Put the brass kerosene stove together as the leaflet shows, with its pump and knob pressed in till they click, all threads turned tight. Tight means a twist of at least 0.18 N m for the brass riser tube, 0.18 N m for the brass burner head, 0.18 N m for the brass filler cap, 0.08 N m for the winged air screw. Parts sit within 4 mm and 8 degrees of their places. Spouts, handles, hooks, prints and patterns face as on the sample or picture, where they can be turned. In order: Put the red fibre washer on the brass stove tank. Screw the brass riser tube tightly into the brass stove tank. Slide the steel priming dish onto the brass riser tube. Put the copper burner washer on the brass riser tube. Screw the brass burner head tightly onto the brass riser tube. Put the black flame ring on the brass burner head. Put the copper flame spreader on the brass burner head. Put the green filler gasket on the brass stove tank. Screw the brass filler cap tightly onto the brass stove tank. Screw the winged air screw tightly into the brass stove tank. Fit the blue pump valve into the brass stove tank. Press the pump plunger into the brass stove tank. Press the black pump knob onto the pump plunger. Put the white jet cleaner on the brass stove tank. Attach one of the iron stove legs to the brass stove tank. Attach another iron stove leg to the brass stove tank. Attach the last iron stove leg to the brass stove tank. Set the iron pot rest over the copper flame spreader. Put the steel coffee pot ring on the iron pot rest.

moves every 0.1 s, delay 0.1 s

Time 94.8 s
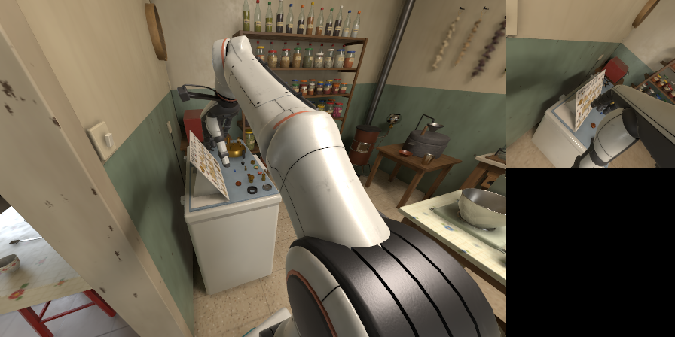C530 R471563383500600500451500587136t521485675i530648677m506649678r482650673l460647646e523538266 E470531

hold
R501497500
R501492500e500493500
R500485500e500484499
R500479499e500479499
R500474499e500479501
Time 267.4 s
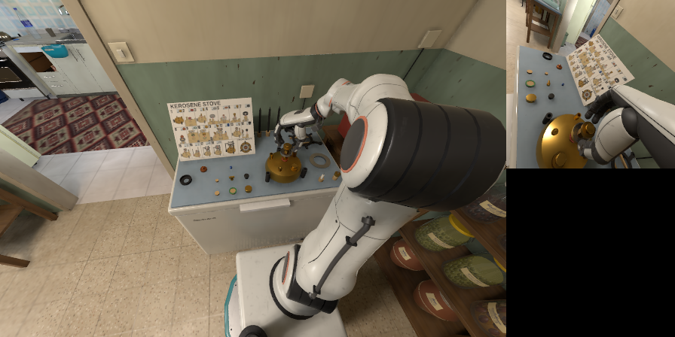C549 R543630392501600500414501550051t522531677i533602678m508603678r486557594l469556584e543534288 E492550

R500501500498451501500
R500501500498452501500
R500501500498464500500
R500500499498479500500
R500500498498490500500
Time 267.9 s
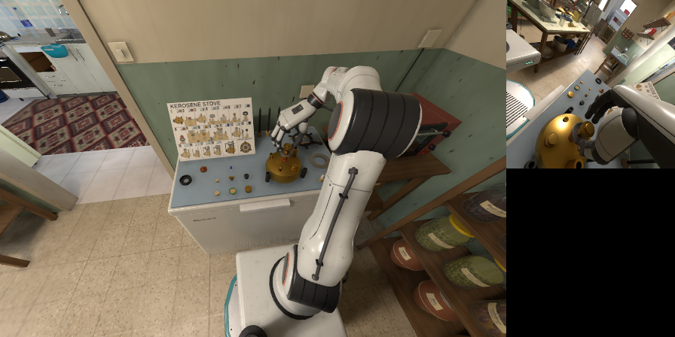C550 R543630392500600501403501474051t522531677i533602678m508603678r486557594l469556584e547542308 E492550

R500500499
hold
hold
Rt500503500i500498500m501498500
R500500499500501499500t500505500i500495500m501495500
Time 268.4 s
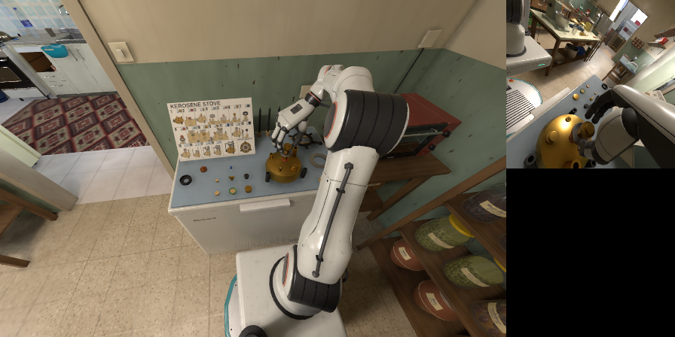C550 R543630392500600500405500469051t522531677i533602678m508603678r486557594l469556584e547543309 E492550

R500500499500502499500t500505500
R500500499500502500500t500505500i500495500m500495500
Rt500504500i500495500m500495500
R500499499500501500500t500504500i500495500m500495500
R500499499500502500500t499504500i500495500m500495500
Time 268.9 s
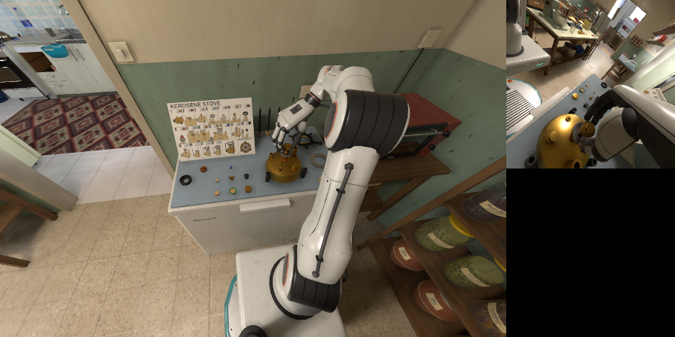C550 R543630392501600499404501471036t522538677i533595678m509595678r486557594l469556584e547543309 E492550

R500499499500504500500t499501500i500495500m500495500
R500500499500507500500t499500500i500500499m500495500
R500501499500516500500t501509498i499496499m499496498r500500499
R501501498501527500500t502519495i499493498m499493497r500500496l501500497
R501500498501533500500t503528492i498488497m499490495l501501496
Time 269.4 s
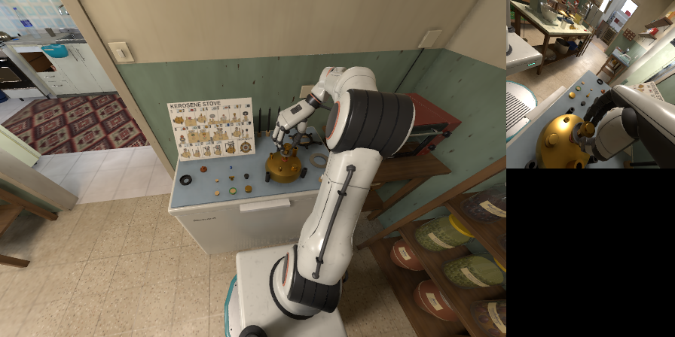C550 R542631392501600498400501490031t521539677i533592678m509591678r486557593l469556584e547540303 E492550

R500500498501535500500t504526493r500500496
R500500498501535500500i498488497m500489496r500500496l501501496
R500499498501534499500t505525493r500500496
R500500498501533499500r500501496l501501497
R499501498502529499500r500501496l500501497
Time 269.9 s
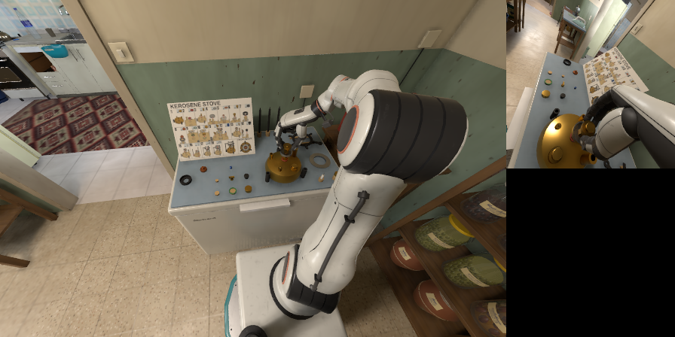C550 R543631392501600497415502552029t520541677i533592678m509590678r486557587l470557578e542533285 E492550

R499501498502523499500
R499500498501520499500i498487496r499501496l500501497
R499501498501520500500
R499501498501520500500r499501497l500501497
R499501498500520499500
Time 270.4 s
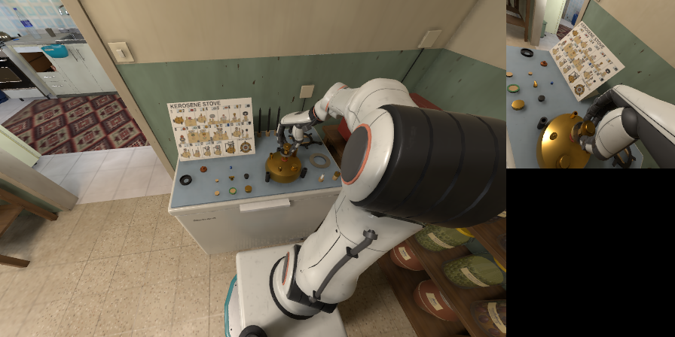C549 R543631392500600499445501583029t520541677i533591678m509590678r486558581l469559574e538531274 E492550

R499502498500520499500r500502498
R499501498501520499500
R499501498500520499500
R499502499500520499500
R499502499500520499500
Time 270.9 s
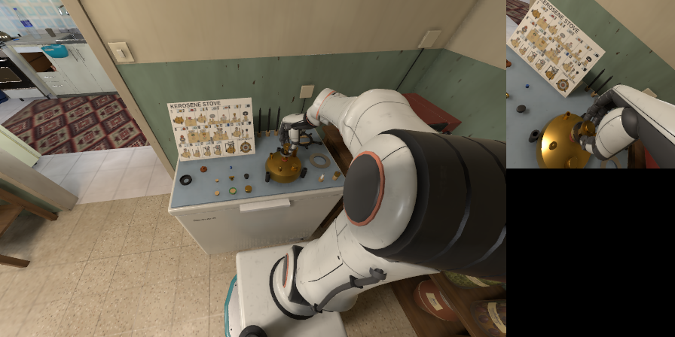C549 R543631392500600499479501598029t520541677i533591678m509590678r486560579l469559572e536531265 E492550

R499502498500520499500
R499502499500520499500
R499502499500520499500
R499502499500520499500
R499502499500520499500
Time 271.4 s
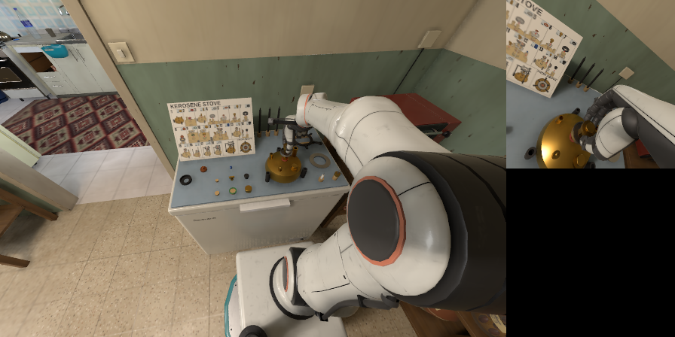C549 R542630392500600500517500599029t520541677i533591678m509590678r486560579l469559572e535531261 E492550

R499501499499520499500
R499502499499520499500t506525493r499502500
R499502499500520499500
R499502499500520499500
R499502500499520499500
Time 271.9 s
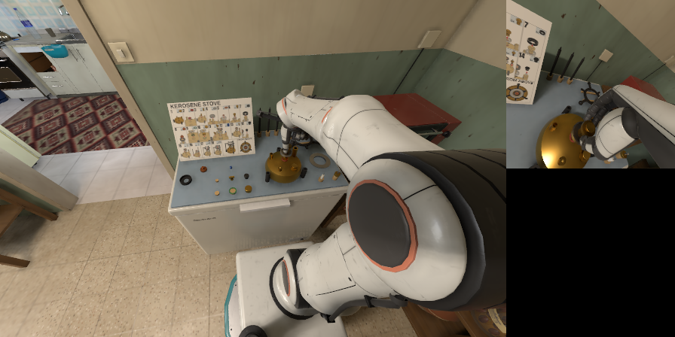C549 R542631392500600501552500586029t521541677i533592678m509590678r485561580l469559572e536531264 E492550

R499502500499520500500
R499502500499520500500
R500502500499520499500
R500502500499520499500
R499502500499520499500
